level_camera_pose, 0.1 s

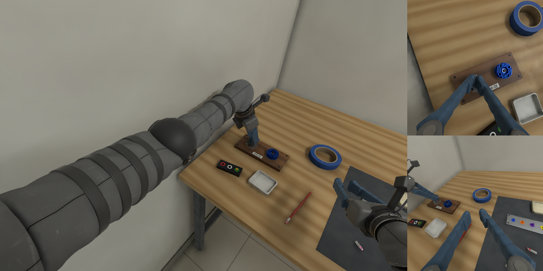R 396 498 334, 17 47 87, 98 1 -19, 22. L 208 590 613, 39 91 13, 34 -1 -94, 1. Camera 639, 1 68 73, 100 -1 0
R599625333517547587598501481022 L552648403539591513534499406001

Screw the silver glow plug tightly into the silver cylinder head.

R599624333 L552648403540591514534500406016
